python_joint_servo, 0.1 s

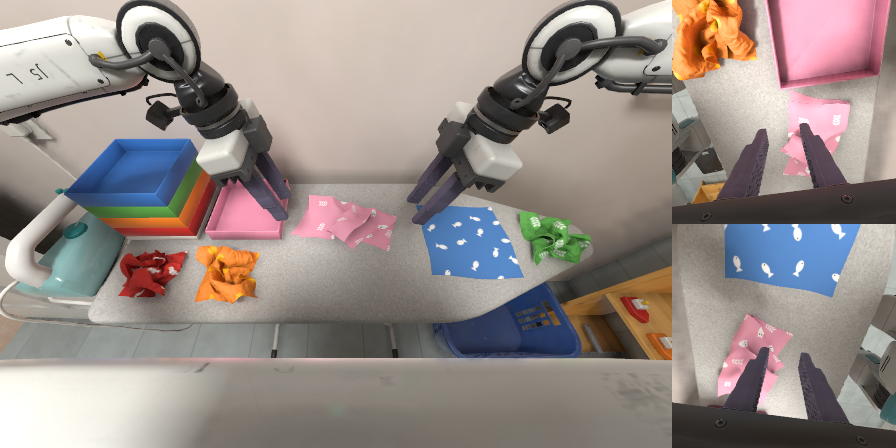R joints 120 50 -115 115 -66 68 -33, 409 -154 1019, 0 25 -97, -100 0 0, 39. L joints 97 43 -88 111 -77 81 -22, 419 103 1018, 0 -26 -97, 100 1 0, 42. Torso joints 387. Base. Head 0 55. Camera 142 0 1345, 57 0 -82, 0 -100 0
right.servo_j([2.086, 0.867, -2.004, 1.999, -1.145, 1.195, -0.575])
right.gripper.move(0.039)
left.servo_j([1.694, 0.757, -1.535, 1.932, -1.345, 1.408, -0.386])
left.gripper.move(0.042)
torso.move(0.387)
base.move(0.000, 0.000, 0.000)
head.move(0.001, 0.959)

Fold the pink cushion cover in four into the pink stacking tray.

right.servo_j([2.087, 0.864, -2.006, 2.004, -1.150, 1.182, -0.542])
left.servo_j([1.690, 0.757, -1.533, 1.925, -1.344, 1.407, -0.399])
head.move(-0.001, 0.958)
